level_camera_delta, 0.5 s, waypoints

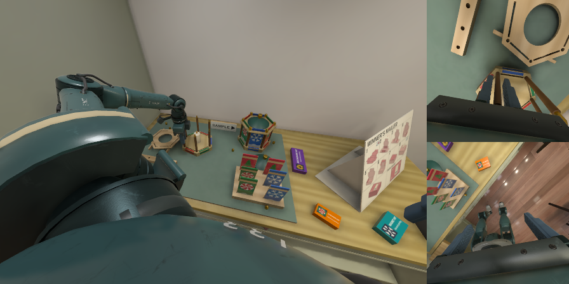R 307 195 25, 0 100 0, 67 0 -74, 110. L -157 507 546, -1 100 1, 4 -1 100, 23. Base. Head 48 44. Camera 593, 0 69 72, 100 0 0

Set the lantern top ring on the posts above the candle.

R500500500 L500462499500500500500 B500500500
